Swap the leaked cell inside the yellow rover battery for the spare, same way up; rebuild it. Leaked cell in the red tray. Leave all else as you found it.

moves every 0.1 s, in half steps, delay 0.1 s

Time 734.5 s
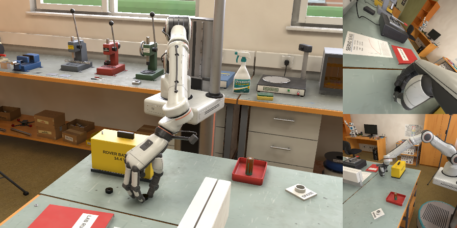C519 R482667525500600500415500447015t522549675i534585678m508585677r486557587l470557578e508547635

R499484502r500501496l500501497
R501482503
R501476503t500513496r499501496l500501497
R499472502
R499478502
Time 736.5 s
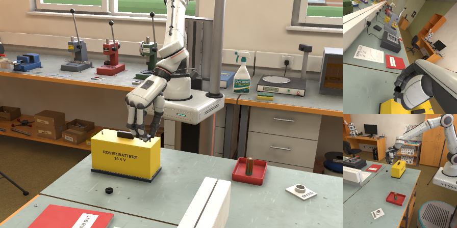C519 R482623554499600499430499429015t522549676i534585677m508584677r486561579l469560572e507511677

R499496569503486499500
R499498553501488498500
R500504535501492498500
R499508521
R499510509
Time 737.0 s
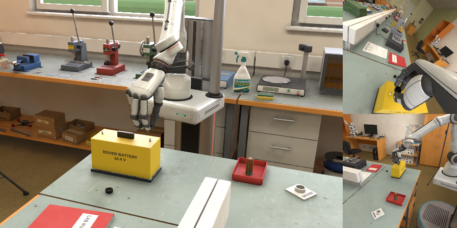C519 R482622568500600499438499421015t520548675i534584677m508584677r486561579l469560572e506508688

R498508503
R499504502
Rt501513496i498493498
R501498503500498500500
hold
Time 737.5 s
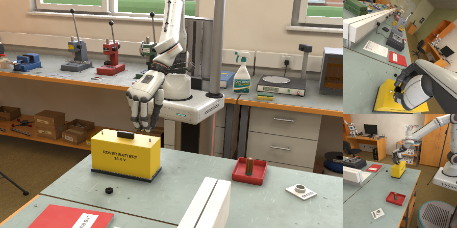C519 R482624568500600500438500421015t521548675i534584677m508584677r486561579l469560572e506508688

R499498502500500500500
hold
hold
hold
R505508496
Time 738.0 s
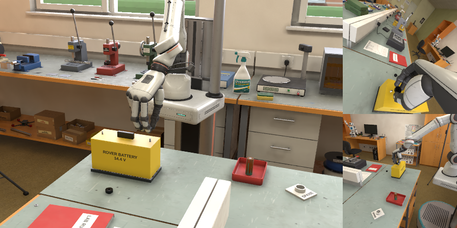C519 R482624568500600500439500421015t521548675i534584677m508584677r486561579l469560572e506508687

R508518491
R507518492
R505512496
R502508501
R499504502
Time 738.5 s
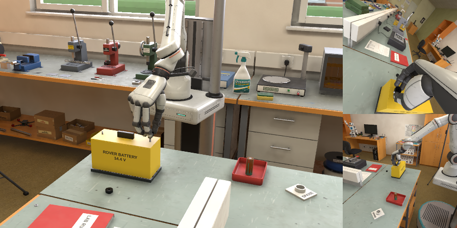C519 R484628566500600500439500421015t521548675i534584677m508584677r486561579l469560572e506509684

hold
hold
Rt501513497i498491497
hold
hold
hold
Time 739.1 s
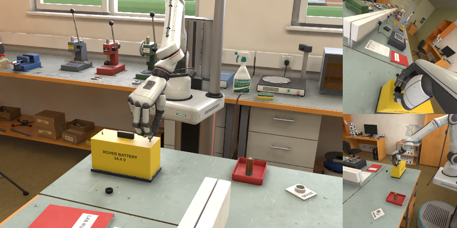C519 R484629566500600500439500421015t521548676i534584677m508584677r486561579l469560572e506509683

hold
R499502502
R499506502
R501508503
R500508504
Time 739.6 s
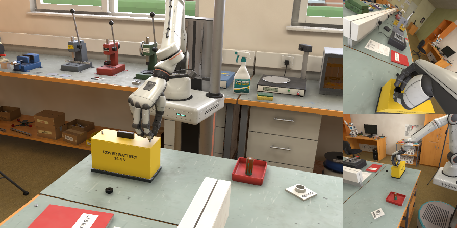C519 R484630566500600500439500421015t521548676i534584677m508584677r486561579l469560572e506509683

R498508503
R498508503
R499506502
R501506503
hold
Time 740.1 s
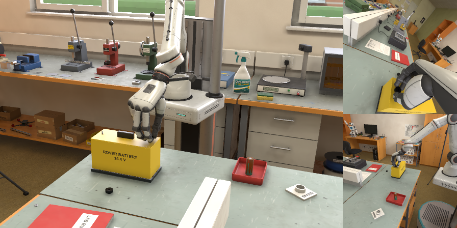C519 R484632566500600500439500421015t521548676i534584677m508584677r486561579l469560572e506510681

hold
R501502503
R502502504500504500500t500512497i498492498m500495498
R502502504500520500500t500511497i498493498
R502502504500540500500t500510497
R501504503502562501500t501509497m500495498
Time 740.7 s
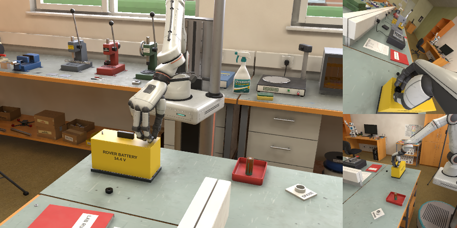C519 R484632566500600499431499428015t520548676i533584678m508585677r486561579l469560572e507510680

R502504501502582501500t501507498i499493498m501496499
R502504501503592499500t501508498
R502504501503596499500t501511497i498492497m500495498
R502504501503598499500
R502504501503600499500t501510497
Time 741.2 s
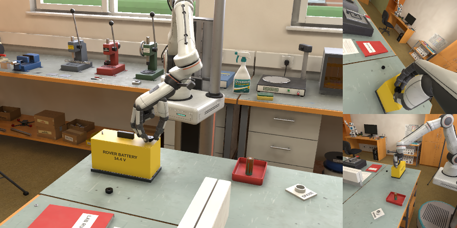C519 R484632566500600499400500500015t520547676i533584677m509585677r486561579l469560572e512520661

R502504501503600499500t501512497
R500504500504602498500t502513496i498491497m500494497
R500502500504604498500t502514496m500493497
R499502502502608497500
R499504502499612497500t501515496i498490497
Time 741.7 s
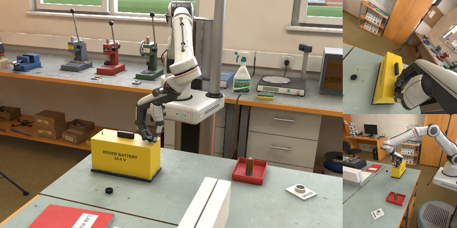C519 R484632566499600500444499583015t521548676i533584677m509584676r486561579l469560572e507541639

R499504502499610497500
R499502502500606496500
R499502502500596496500t501513496
R499502502499588497500t501512496m500494498
R499502502498572496500t501511497i498491497
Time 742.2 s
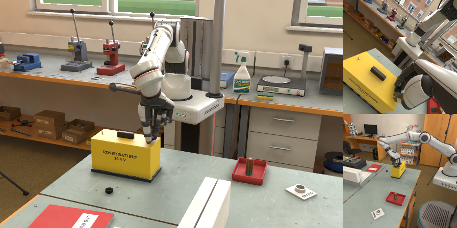C519 R484632566499600501537499593015t521548676i533584678m509584676r486561579l469560572e494551633

R499502502498554496500t500509497i499492497m500496498
R500502500498516496500t500504499i499497499m500498499
R500500500497478498500t500501500i500501500m500501500
R500500500497444498500t500499500i500501500m500501500
R502500501498424499500t499498500i500501500m500502500
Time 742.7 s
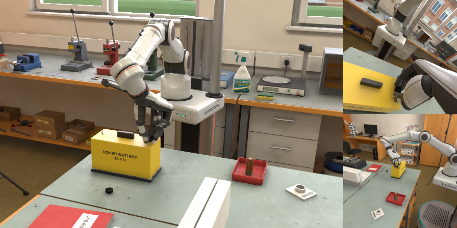C519 R484632566500600500552500585017t522547676i533586678m509585676r486561579l469560572e493551634

R502498501500412500500t500497500i500502500m500503500
R501496503501400503500t500497500i499502500m500503500
R501496503501392503500t500498500m500503500
R502496504501390503500
R502496504500390504500m500499500
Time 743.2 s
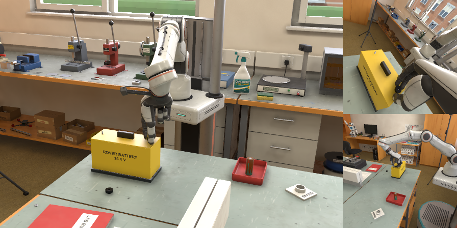C519 R484633565502600500465501594024t521544676i533589678m509589676r486561579l469560572e506541638

R504494505500392504500i500501500m500499500r500499501l500499501
R504494505499396502500t500499500m500500501r500498503l501498503
R502494504499398502500i501501500m500502501r500496505l500498504
R501494505498398503500i501501500r500497509l502496505
R501496505496402502500t500499500l501498507
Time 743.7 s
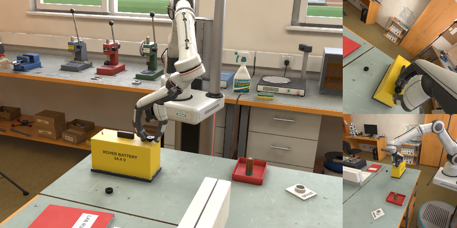C519 R484633566500600501402500521026t521543676i533590678m509590677r486558584l469558576e512521659

R501496505497404501500r500500506l501500505
R501496505497406501500m500501500r500501504l500501504
R500496507497406501500r500500503l500500503
R500498507497420501500r500500503
R500498504497440498500
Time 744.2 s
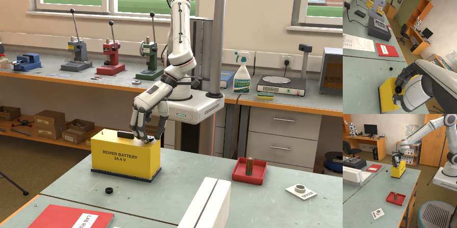C519 R484633567499600501422500437027t521542676i534591678m509591677r486557592l469556583e508511678

R498496503497462498500l501500501
R496496502
hold
hold
Rt500499500
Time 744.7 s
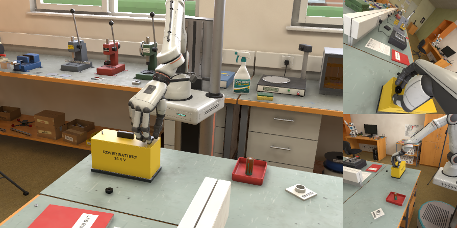C519 R484633567500600500439500421028t521542676i534591678m509591677r486558594l470556584e506510681

Rt500503500i500496500m500496500
hold
Ri500495500
Rt500503500m500497500
Ri500499500
Rt500499500i500499500m501500500
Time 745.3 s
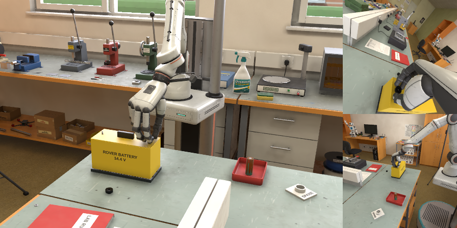C519 R484633566500600500438500421020t521546676i534587678m509587678r486558594l470556584e506510681

Rt501513496i499492497m500494497r500500497l500500498
Rt503526491i497486495m499488494r500500496l500500496
R501498503500512500500t503530489i497484494m499486493r500500496l501500496
R501498503500530500500r500500496l501501496
R499498502500554500500t503528489i497484494m500486494r499500496l501501496
R500498500500576500500i497484495r499500496
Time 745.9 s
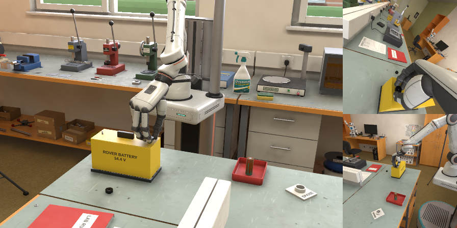C519 R484633567500600499422500437014t522550675i534584677m508585676r486557588l470557579e508511678

R500498500502588501500t502526490i497485495m500487495r500501496l500501497
R500498500503594499500t501524492i497486496m500489496r500501496l500501497
R500500500503596499500t500521493i498488496m499490496r500501496l500501497
R500500500503598499500t500518494i498490497m499492497r500501496l500501497
R500500500503600499500t500513496i498492498m500494498
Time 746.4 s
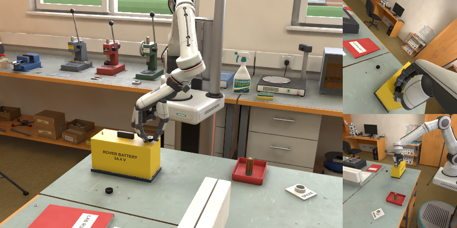C519 R484633566500600499402500521014t522549675i534584678m508585677r486558582l469558574e512522658

R499500502503600499500t500511497i498494498m500495498r499502498l500501498
R497500501504604498500t500509497m500496498
R497500501502606497500t499508498i499495498r499502499
R499500502502608497500m500497498
R499500502499610497500t500510497i499494498m500495498
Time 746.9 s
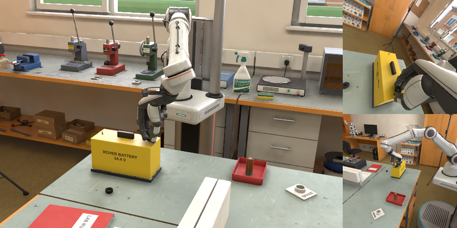C519 R484633566499600500464499593016t521548676i534584678m508586677r485560580l469559572e506543637

R499502502499610497500t500512496i499493498
R498500503500602496500m500494497
R498500503499590495500t500513496i498492497m500493497
R499500502498578496500t500514496i498492497
R499498502498562496500t501516495i498491497m500493498
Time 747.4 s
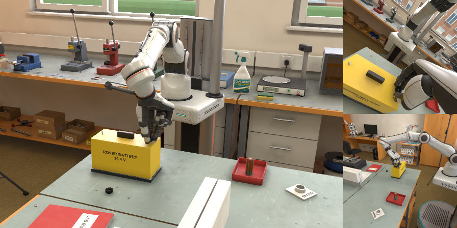C519 R483633566499600501552499586015t521549675i534584678m509585677r485561580l469559572e493551633

R501498503498532496500t500509498i499495499m500496499
R501498503498490496500t500501500i500499500m500499500
R502496501497456498500t500499500i500501500m500501500
R502496501498430499500t499499500i500502500m500502500
R502498501500416500500t499498500i500502500m500503500
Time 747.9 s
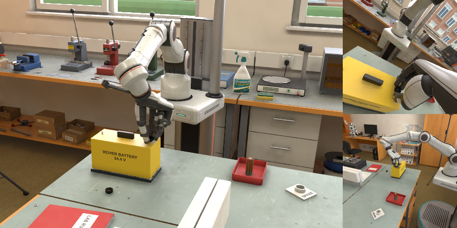C519 R484632566501600500538500592018t522547676i534586678m509586677r485561579l469559572e495551633

R502498501501404503500
R501496503501394503500t500498499i500500499m500502499
R501496505501388503500t500500499
R501496505501388503500i499499499m500499500r501500500l499500500
R502494504500392504500m500499500
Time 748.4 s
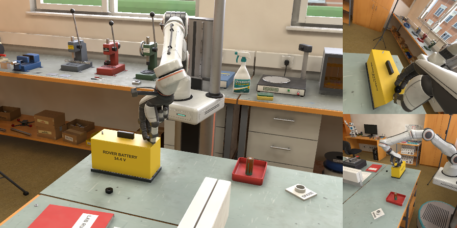C519 R484633566501600500445500583022t521545675i534588677m509589676r486561579l468559572e508539640

R501494503500394504500
R500494504499396502500
R501494505499396502500i500499500r499500500l501500500
R501494505498398503500
R500496504498402503500
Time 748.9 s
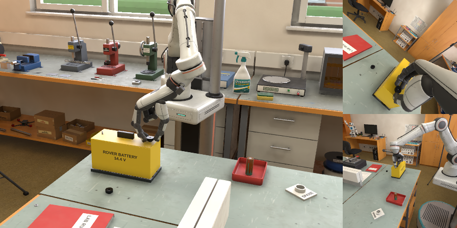C519 R484633566500600501400500501021t521545675i534588678m509588676r486560580l468559572e512519662

R500496504497404501500
R499496506497404501500
R500496507497412501500t500499501i500498500m500503501r500497514l502496513
R500498504497430501500t500501501
R498498503497458501500t500501501i500501500
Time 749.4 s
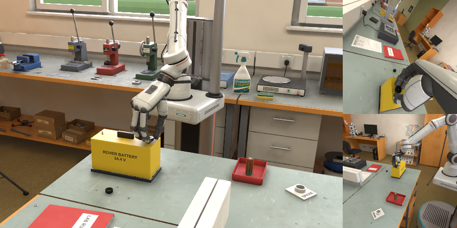C519 R484633566500600501431500428023t521545676i534587678m509590677r486557591l470555582e507510679

R498496503497498501500t500503501
R501498503498536499500t501509498i499494499m500495499r500500499l500500499
R500498500500568500500t503528490i497484495m500486495r500500496l501501497
R498500499502586501500t505542481i496476492m499479491l501501496
R500500500502594501500t505537483i496479492m499484492r500500496l501501496
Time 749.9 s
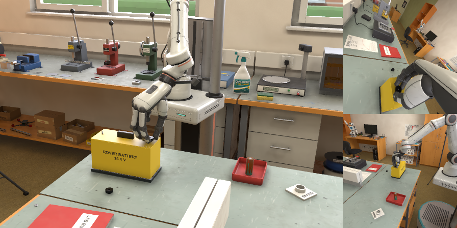C519 R484633566500600500409500460015t521550676i534586678m509587676r486558590l470556582e510513673

R498498499502594501500t504533486i497481493m499485494r500500496l501501496
R497498501502596501500t503529488i497483494m500487495r500501496
R497498501503598499500t503526490i497484495m500489496r500501496l500501497
R497498501503600499500t502522492i497487496m500491497r500501496l500501497
R496498502503602499500t502519493i497488496m500493497r500501496l500501497
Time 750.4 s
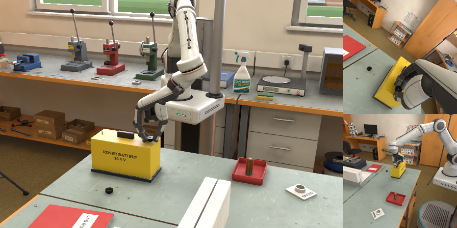C519 R484633566499600499413500550015t522550676i534585678m508586677r486558584l470558576e512528650

R496500502504604498500t501514496i498490497m500495498r500501496l500501497
R496500502502608497500t501512496i498492497m501496498l500501497
R498500503500608496500r499502498
R498500503500608496500r499502498
R498500503499606497500t502517495i498491497m500495498
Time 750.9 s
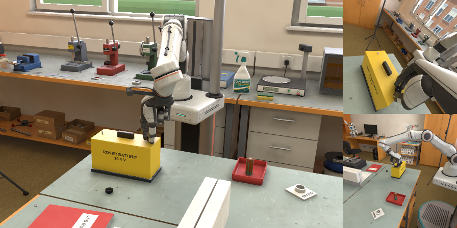C519 R484633565499600500497500600016t521548676i534585678m509587677r486560580l469559573e501549633

R498498503499594497500t502522493i498488496m499492497
R498498503498584496500t503525491i498486495m499491496
R499498502498568496500t503524492i497487496
R501498503498548496500t502518494i498491497m500493497
R501498503498508496500t500506498i499497499m500498499
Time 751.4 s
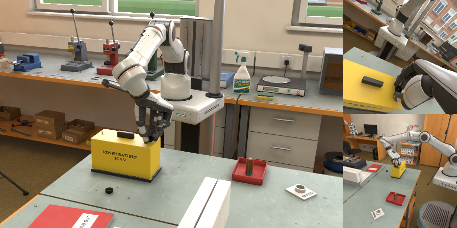C519 R483633566499600501563500577015t521549676i534585678m509586676r485561579l469559572e491550635

R502496501498468496500t500499500i500501500m500501500
R503496502498438499500t500499500i500501500m500502500
R503496502498420499500t499498500i500501500m500502500
R503496502500408500500i500501500m500502501
R501498503501396503500m500501500
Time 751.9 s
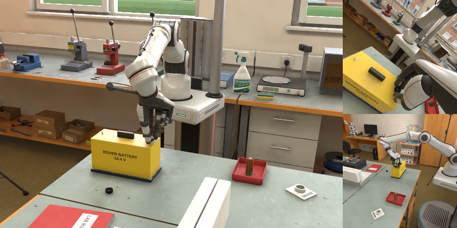C519 R484633565501600499512500599021t521546676i535588678m509589677r485561579l469559572e499550633

R501498503501390503500t500499500i500501499m500499500
R502496504501390503500
R502494504501388503500m500499500
R501494505500392504500r501500500l499500500
R500494504500394504500
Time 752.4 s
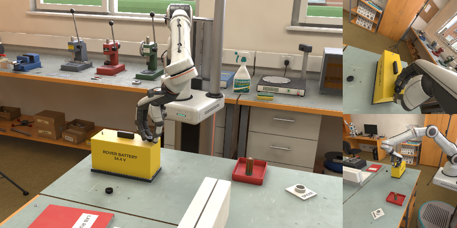C519 R484633566501600500421501562022t521545676i535589677m509588677r486561579l469559572e511532646

R500494504499396502500
R501494505499398502500t500498501i499501501m500501501r500500504l501498505
R501496505498400503500r499499505l502498505
R501496505498404503500t500498500i500502500m500502500l502498505
R500498504497406501500t500498500i500501500m500502500r499499503l501498503
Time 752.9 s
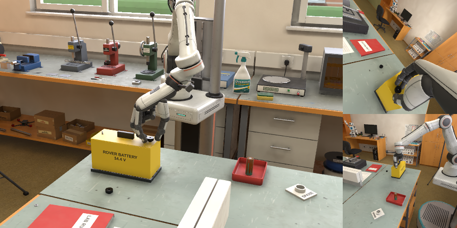C519 R484633566499600501404500472025t521543677i534590678m509589677r486560584l469557577e511515669

R499498506498408499500i500501500r500499503l501499505
R499496506497424501500l501499505
R498496503496444500500i500501500r500500503l500501504
R499498502497466501500m500501500r500500503l500500502
R498498503497486501500r500500503
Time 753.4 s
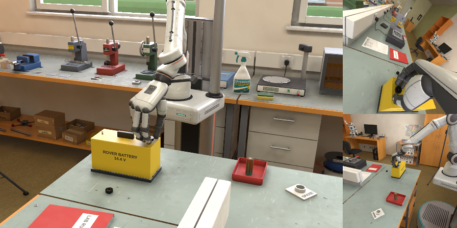C519 R484633566499600500438500422028t521542676i534591678m509591677r486559589l469556583e507510681

Rr500500503l501500501
Rr500499502
Rt500499500
Rr500499501
Rt500504500i500496500m500497500r500499502l500500501
Rm500496500
Ri500495500
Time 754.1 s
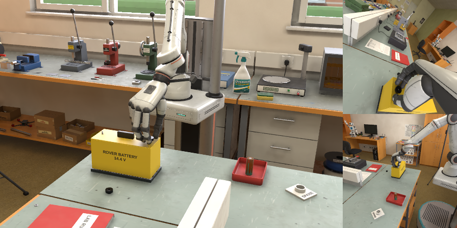C519 R484633567499600499439499421025t521543676i534590678m509590677r486557593l470556585e507510681

Rt500503500i500496500m500496500
Rt501507498i499497499m500497499r500500499l501500499
R499498502t502520494i498491497m500492497r500500496l501500496
Rt503529489i497487495m499487494
Rt503527490r500500496l501501496
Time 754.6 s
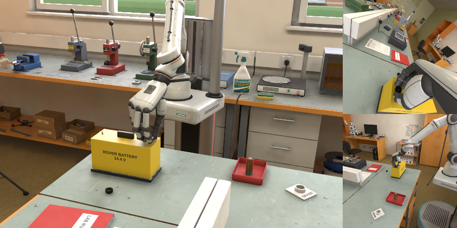C519 R484633567499600500439499421016t522548676i534586677m509587677r486557591l470556582e507510681

R499496502500508500500i498487496r500500496l501501496
R499496502500524500500t502525491m500488495r500500496
R499498502501546498500t501519494i498490497m500490496r500501496l500501497
R499498502501570498500i498491497m500491496r500501496l500501497
R499498502502588501500t501520493m500490496r500501496l500501497
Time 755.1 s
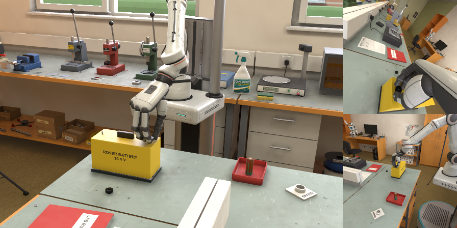C519 R484633566500600499421500439015t522549676i534585678m508586677r486557585l470557577e509512676

R499498502502594501500t501521493i498489497r500501496l500501497
R499498502503594499500t501520494i498490497l500501497
R499498502503596499500t501519494m500491497r499502498
R499500502504598500500t501518494i499492497m500492497
R499500502503600499500t500516495i499493497m500493497r499502499
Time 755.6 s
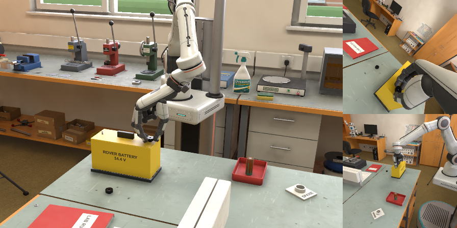C519 R484633566499600499403500524016t522549676i533585678m509586677r486559580l469559573e512525654

R499500502504604498500t500514495m500494497r500502499
R496500502502604497500t500512496i499494498
R496500502502606497500t500513496
R498498503501608498500t501518495i498492498m499491497
R498500503499608497500t501521493i498491497m499490496
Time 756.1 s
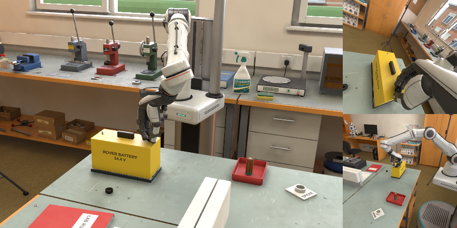C519 R484633565499600500469499595016t521548676i534585677m509587677r486561580l469559572e504546635

R498500503498602496500i498490497
R498498503499592495500t501519494i498490497
R500498504499582495500t501515496i498492498m500492497
R501498503498566496500
R501498503498544496500t500511497i499495498m500494498
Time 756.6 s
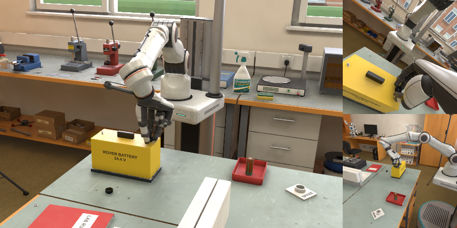C519 R483633566499600501554500584016t521548676i534585678m509586677r486561580l469559572e492550634

R502498501498502496500t500504499i500498499m500498499
R502498501497464498500t500500499i500501500m500501500
R503496502498436499500t500499500i500501500m500502500
R502496501500420500500t499499500i500501500m500503500
R502498501500406500500t499498500i500502500m500503500
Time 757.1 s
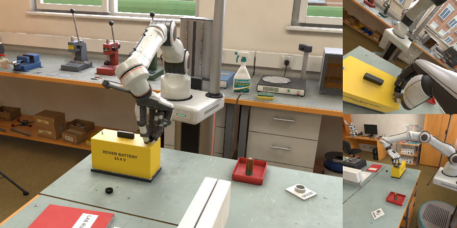C519 R484632565501600500536500593020t522547676i534588678m509588677r486561580l469559572e496551633

R502498504501394503500m500501500
R501496505501388503500
R501496505501388503500
R500496504501390503500i500500499
R501496503500390504500t500499500r500498503l500499502
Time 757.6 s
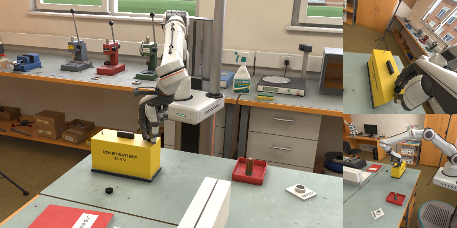C519 R484633566501600500442501581023t521545676i534589678m509589677r486561580l469559572e509536643

R501494503500394504500t500498500i500501500m500501500r500496504l500499504
R501494505499396502500r500497509l500498504
R501496505499400502500r500500506l502496505
R500496507499400502500r500500504l501498507
R501496505497402501500r500500503
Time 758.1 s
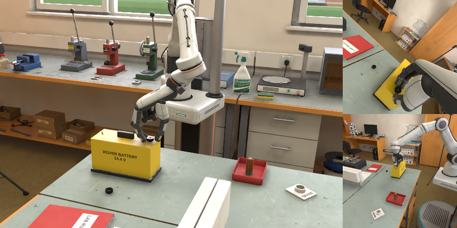C519 R484633566500600501400500498026t521543676i534590678m509590678r486558588l470555578e511517665

R499496506497404501500r500500503l500501504
R500498507497408501500t501501500i499498500m500499500r500500505l501500503
R500498507497424501500t500504500i499496500m500496500
R500498504496446500500i500496500
R498498503496486500500i500497500m500496500
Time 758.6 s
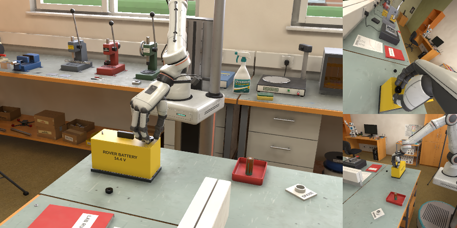C519 R484633566500600501432500427021t521545676i533588678m509588678r486557594l470555585e507510680

R500498504497526501500t501504499i500498499m500498499l500500499
R502498501500558500500t502517494i498492497m500493496r500500496l500501497
R502500501502580501500t503528490i498487495m499487494l501500496
R502500501502590501500t503529489i498486495m499485493r500500496l501501496
R500498500502594501500t504532487i497484495m499483493r499500496l501501496
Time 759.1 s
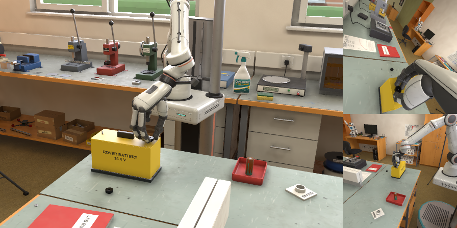C519 R484633566500600499407500463014t521550675i534585677m508586677r486557590l470556582e511515670

R498498499503596499500m500485493r499500496l501501496
R498498499503596499500t505531488m500485494r500501496
R497500501503598499500t505527490i497486495m500487495r500501496l500501497
R497500501503600499500t504524492i498488496m500489496r500501496l500501497
R497500501504604498500t504518494i498491497m500492497r500501496l500501497
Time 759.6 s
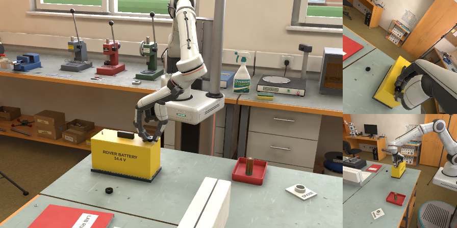C519 R484633566499600499415500553013t520550675i534584677m508585677r486558584l470557576e511531647

R497500501502606497500t503514495i498493497m500493497r500501496l500501497
R496500502502610497500t503511497i498494498m500494498
R496500502500610496500t502509497i499495498m500495498r499502498l500501498
R496500502499606497500t502513496i499493498m500494497
R496500502499596497500t502515496i498492498m500493497r499502499
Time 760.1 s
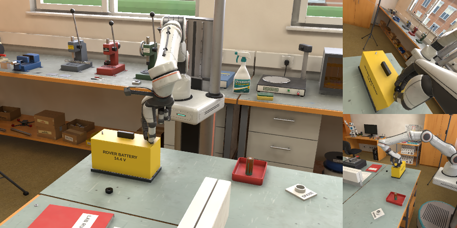C519 R484633565499600500502500600015t521549675i534585677m509585677r486560580l469559572e499551633

R496500502498586496500t503518494i498491497m500492496
R498498503498572496500m500492497
R498498503498556496500t502515495i498492497m500493497
R499498502498520496500t501507498i499497499m500497499
R501498503498478496500t499500500i500501500m500501500
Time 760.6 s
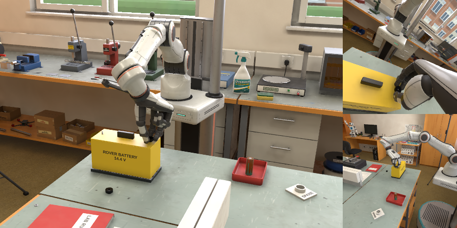C519 R483633566499600502564499577014t521549675i534584677m509585677r486561579l469559572e491550634

R501498503497446498500t500499500i500501500m500501500
R501496503498426499500t500499500i500502500m500502500
R501496503500412500500t500498500i500502500m500502500
R501498503501400503500i500502500m500502500
R502498504501392503500
